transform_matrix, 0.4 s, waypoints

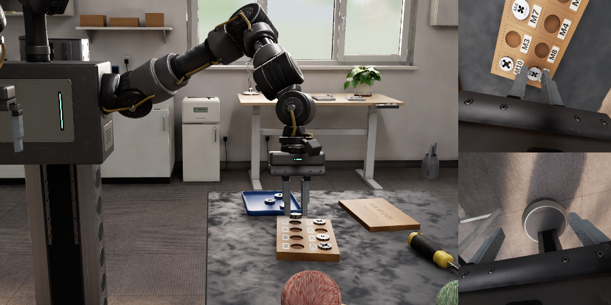R 456 21 1027, 0 0 -100, 0 -100 0, 110. L 480 643 894, 17 0 -99, 0 -100 0, 24. Camera 1479 470 1243, -97 3 -22, 3 100 0
right matrix: 1.000 -0.001 0.000 0.456 -0.001 -1.000 -0.001 0.021 0.000 0.001 -1.000 1.027; gripper: 0.110
left matrix: 0.986 -0.001 0.168 0.480 -0.001 -1.000 0.000 0.643 0.168 0.000 -0.986 0.894; gripper: 0.024

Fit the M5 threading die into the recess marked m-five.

right matrix: 1.000 -0.001 0.000 0.456 -0.001 -1.000 0.000 0.021 0.000 0.000 -1.000 1.027
left matrix: 0.986 -0.001 0.166 0.477 -0.001 -1.000 0.000 0.643 0.166 0.000 -0.986 0.888; gripper: 0.013
